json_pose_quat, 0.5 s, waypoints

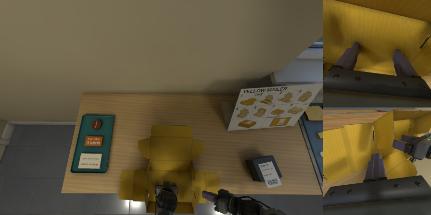R 88 -210 929, 17 64 -75, -24 76 60, 0. L 118 -22 857, 16 0 -99, 1 100 0, 79. Base. Head 0 69. Camera 216 0 1764, 36 0 -93, 0 -100 0
{"right": {"position": [0.088, -0.210, 0.929], "rotation": [0.120, -0.084, 0.931, 0.334], "gripper": 0.000}, "left": {"position": [0.118, -0.022, 0.857], "rotation": [0.081, 0.007, 0.997, -0.001], "gripper": 0.079}, "base": [0.000, 0.000, 0.000], "head": [0.001, 1.200]}

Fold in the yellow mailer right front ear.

{"right": {"position": [0.108, -0.209, 0.956], "rotation": [0.094, -0.265, 0.910, 0.306], "gripper": 0.062}, "left": {"position": [0.118, -0.021, 0.845], "rotation": [0.085, 0.008, 0.996, 0.000]}, "head": [0.004, 1.200]}
